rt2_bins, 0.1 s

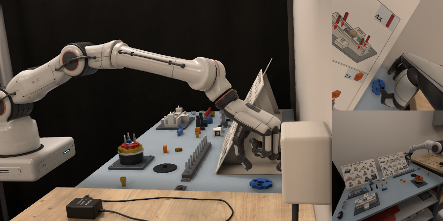R 922 -156 57, 1 0 -100, 98 -18 1, 40, tips 21 25 169, 21 109 170, 9 62 105, -14 57 94, -30 55 85. Base. Camera 948 -1182 424, -26 95 -19, 96 25 -9

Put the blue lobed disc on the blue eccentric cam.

0 125 130 123 128 128 128 181 128 128 128 128 128 128 128 128 128 128 128 128 128 128 128 128 128 128
